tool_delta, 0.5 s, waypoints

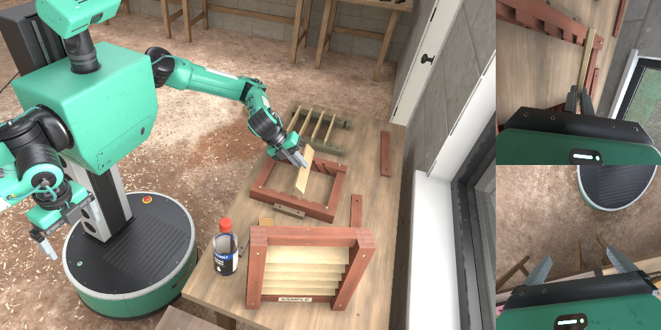R -374 655 466, 0 100 0, 48 0 88, 110. L 211 762 842, 69 70 -16, 65 -71 -26, 8. Base. Camera 859, 2 67 74, 100 -4 0

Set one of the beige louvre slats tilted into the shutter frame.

R500500500500500500500 L494499540500499499492 B500500500
